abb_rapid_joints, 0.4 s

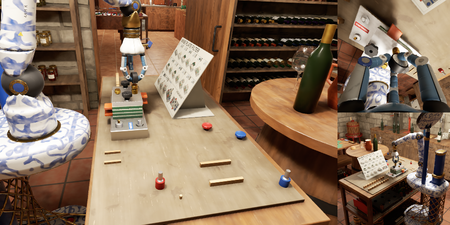R joints -2 5 20 113 -5 63 107, 404 117 187, 1 -5 -100, 12 -99 5, 18, tips 0 -16 145, 16 9 146, -14 8 146. Torso joints 483. Base. Camera 324 -760 479, 22 86 -45, 97 -23 4
MoveAbsJ [-2.1,4.6,19.7,113.4,-5.2,62.9,107.5], vmax, fine, tool0;
g_MoveTo 17.5;
Set_thumb [0.0,-15.5,145.1];
Set_index [16.4,8.8,146.2];
Set_middle [-14.0,8.2,146.3];
Set_torso [482.9];
Set_base [0.0,0.0,0.0];

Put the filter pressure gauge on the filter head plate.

MoveAbsJ [-4.9,7.8,15.2,109.5,-4.0,66.4,157.2], vmax, fine, tool0;
g_MoveTo 2.9;
Set_thumb [0.5,-6.6,141.5];
Set_index [-4.5,3.6,136.2];
Set_middle [3.9,1.1,136.5];
Set_base [0.0,-0.1,0.0];
